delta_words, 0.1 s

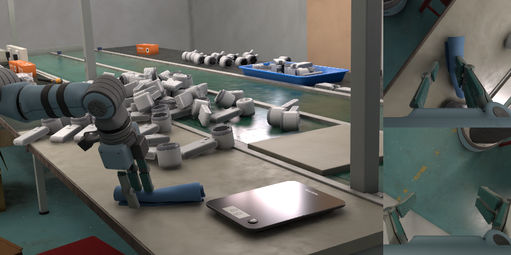R -345 298 507, 0 100 0, 29 0 96, 120. L -130 377 1077, 14 91 40, 30 -42 86, 37. Camera 1163, -1 23 97, 100 6 0

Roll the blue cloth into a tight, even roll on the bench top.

R right 0 open 1 L right 1 up 4 tipnear 2 tipleft 1
